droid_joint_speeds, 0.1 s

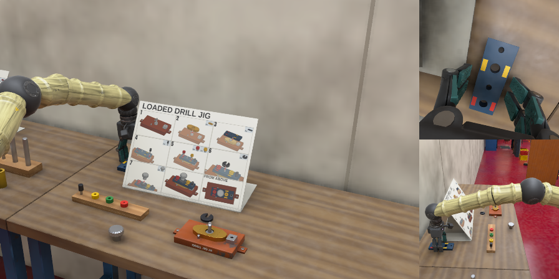R joints 111 -2 -34 50 30 -68 -7, 985 -418 23, -1 -7 -100, 30 95 -7, 74. Torso joints 550. Base. Camera -684 -875 875, 91 10 -41, 11 -99 2

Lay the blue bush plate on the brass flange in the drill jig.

[0.00, 0.00, 0.00, 0.00, 0.00, 0.00, 0.00, 0.70, 0.000, 0.000, 0.000, 0.00]
